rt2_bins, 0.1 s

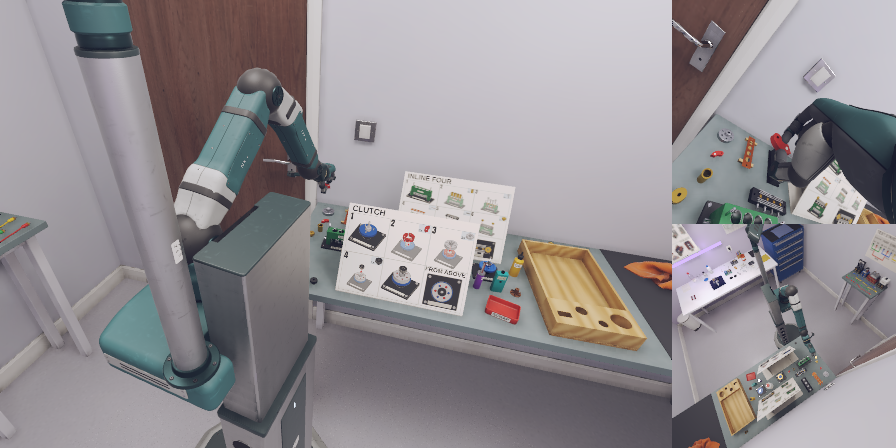R 34 -664 241, -2 -36 -93, -6 -93 36, 5, tips 16 29 106, 19 53 108, 6 45 63. Base. Camera -385 436 859, 27 -79 -55, -93 -36 6

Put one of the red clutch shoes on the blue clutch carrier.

0 128 128 128 128 128 128 255 128 128 128 128 128 128 128 128 128 122 128 129
